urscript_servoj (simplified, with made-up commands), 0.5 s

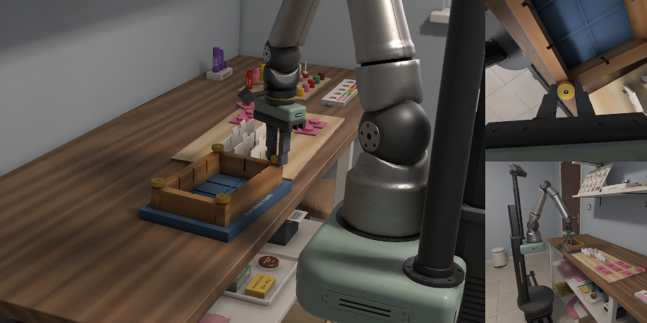R joints 36 18 -4 133 2 29 -104, 320 -232 83, 0 0 -100, 89 -46 0, 24. Torso joints 502. Base. Camera -169 1185 639, 35 -87 -36, -92 -38 4
servoj([0.6215, 0.3189, -0.0735, 2.3140, 0.0356, 0.5106, -1.8153])
rq_move(199)
set_torso([0.502])
set_base([0.000, 0.000, 0.0000])

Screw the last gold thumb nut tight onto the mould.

servoj([0.5922, 0.3203, -0.1059, 2.3132, 0.0563, 0.5120, -1.7001])
rq_move(212)
set_base([0.000, 0.000, -0.0001])
